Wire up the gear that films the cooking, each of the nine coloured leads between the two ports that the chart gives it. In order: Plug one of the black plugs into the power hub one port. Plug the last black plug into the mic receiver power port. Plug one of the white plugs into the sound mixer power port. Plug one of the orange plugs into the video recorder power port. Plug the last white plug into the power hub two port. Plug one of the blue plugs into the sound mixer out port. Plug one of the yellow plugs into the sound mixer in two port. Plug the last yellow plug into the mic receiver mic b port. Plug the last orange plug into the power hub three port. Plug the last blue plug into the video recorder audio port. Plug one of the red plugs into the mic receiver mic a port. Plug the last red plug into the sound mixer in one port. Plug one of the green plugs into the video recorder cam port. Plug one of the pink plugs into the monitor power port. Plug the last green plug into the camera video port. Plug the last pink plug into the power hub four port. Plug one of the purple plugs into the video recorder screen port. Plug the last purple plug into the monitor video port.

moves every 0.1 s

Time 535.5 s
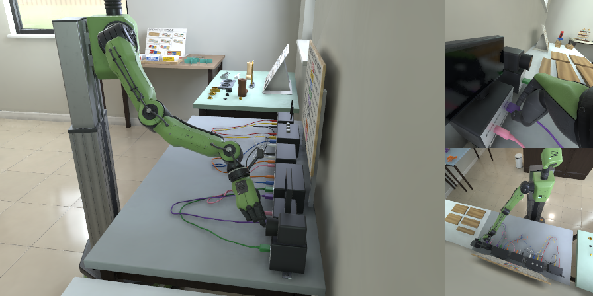C524 R530652463545589494492497400006t516532624i516560625m507545563r490543556e446592522

Rt503533484i507466482
hold
Rt502525490i505473488
R504500501t501509497i502490497
R501501500500500500500t501499500i500501500
R500501500t501498500i500502500
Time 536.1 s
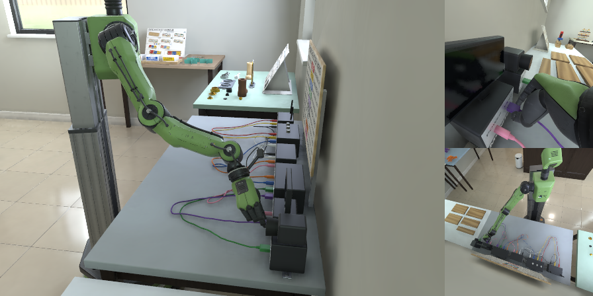C524 R530652463545589494492497400008t516531624i515562626m507545563r490543556e446592522

Rt501497500i500503500
R499496501499500500500t500496500i500503500
R496490501498501500500t499494500i499506499m500498503r500498504
R491484501497502500500t499496501i500505500m500499503r500499505
R487479502496502500500t499496501i500504500m500499508r500499505
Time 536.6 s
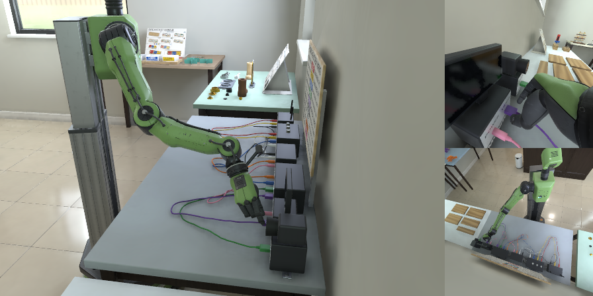C524 R528647463545589490490494401017t516525624i515569625m507544565r490542560e442593520

R483474506494502500500t499490500i500510500m500499507r500499506
R478469510493503500500t500482500i500518500m500500507
R472466515492503499500t500476500i500524500r500499504
R468465519491502498500t500478501i500526499
R465466522491502498500t500479498i500519498m499500501
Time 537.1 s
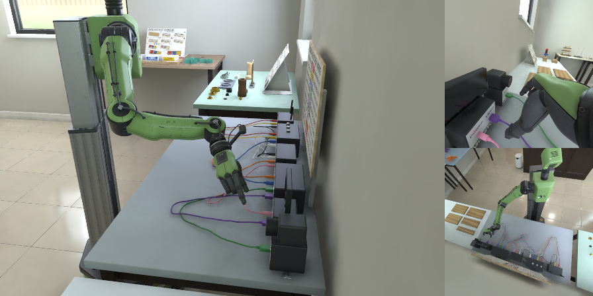C524 R514630469546585475486480403060t515497625i515600625m507544573r490540566e424588508

R464468524491503498500
R465470526491504500500
R467472527492505502500
R471476526494507503500
R475480522496508504500
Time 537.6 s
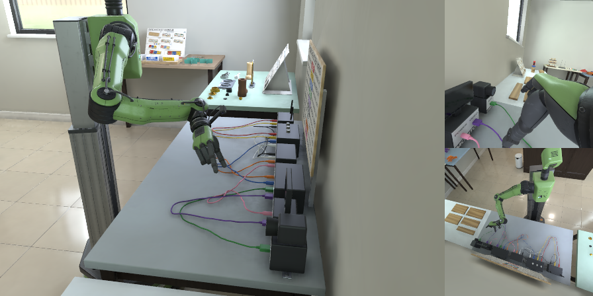C524 R497616482542582460478467408072t515487623i515605624m506543574r490540566e414575499

R481485516498506504500
R488490510498504503500
R494495504499502502500
hold
R500500500
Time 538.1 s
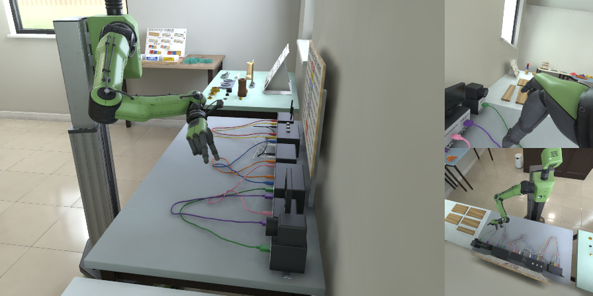C524 R492612486537582456475464410072t515487623i515605624m506543574r490540566e414574499

hold
hold
hold
hold
hold
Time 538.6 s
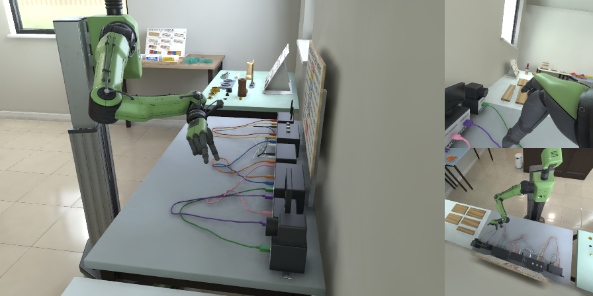C524 R492612486537582456475464410072t515487623i515605624m506543574r490540566e414575499

hold
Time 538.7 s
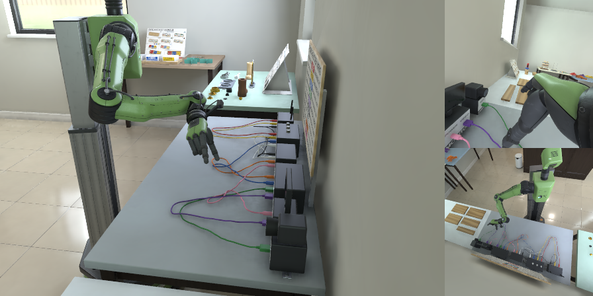C524 R492612486537582456475464410072t515487623i515605624m506544574r490540566e414575499

hold
hold
hold
hold
hold
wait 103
done
